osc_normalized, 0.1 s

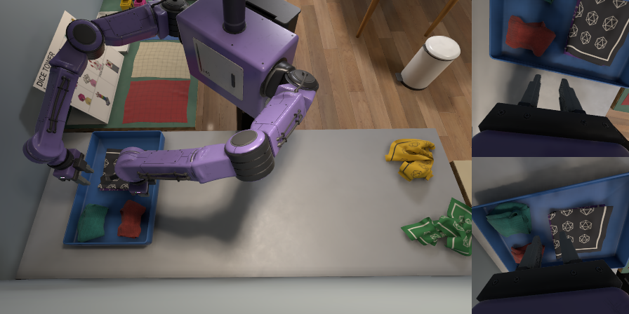R 647 -190 928, 1 6 -100, -76 -65 -5, 37. L 538 8 941, 11 -14 -98, -73 -69 2, 38. Base. Camera 530 421 1757, -31 -28 -91, -65 76 -1

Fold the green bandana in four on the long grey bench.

[0.000, 0.000, 0.000, 0.000, 0.000, 0.000, 0.22, -0.048, 0.132, 0.021, 0.020, 0.008, 0.031, 0.19, 0.000, 0.000, 0.000]
